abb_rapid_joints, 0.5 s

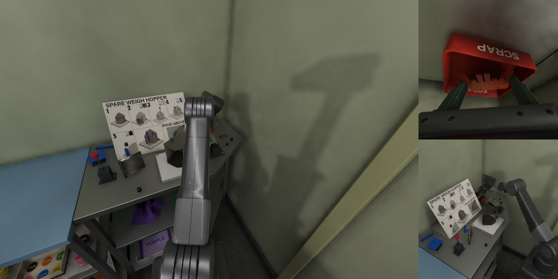R joints 15 65 32 30 63 -61, 843 -162 41, 46 35 -82, -60 80 0, 77. Torso joints 423. Base. Camera -81 -20 601, 79 -17 -59, -21 -98 0
MoveAbsJ [14.9,65.1,31.6,30.3,63.3,-60.6], vmax, fine, tool0;
g_MoveTo 77.4;
Set_torso [423.4];
Set_base [0.0,0.0,0.0];

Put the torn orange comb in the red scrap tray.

MoveAbsJ [14.9,66.2,32.3,30.9,61.8,-61.7], vmax, fine, tool0;
g_MoveTo 92.4;
